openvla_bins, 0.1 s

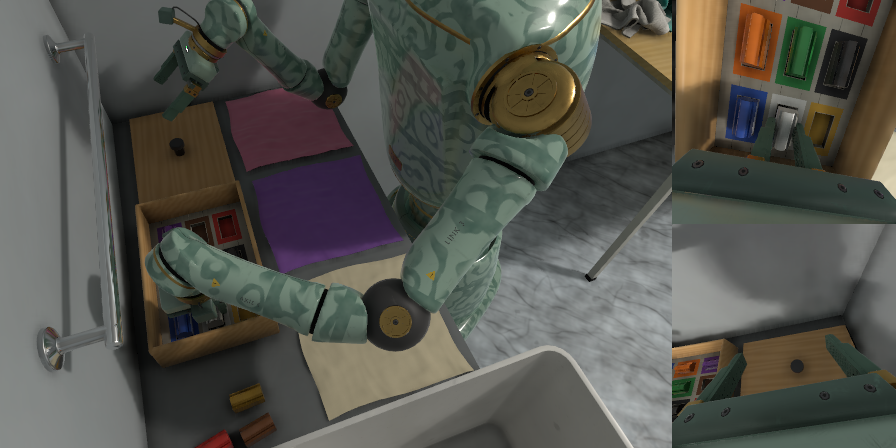R -340 -257 940, -71 60 37, -35 -76 55, 110. L -214 148 816, -4 47 88, 95 -25 17, 25. Base. Camera 782, -1 -59 -81

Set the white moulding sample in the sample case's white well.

128 128 128 128 128 128 255 128 129 129 128 128 128 50 128 128 128
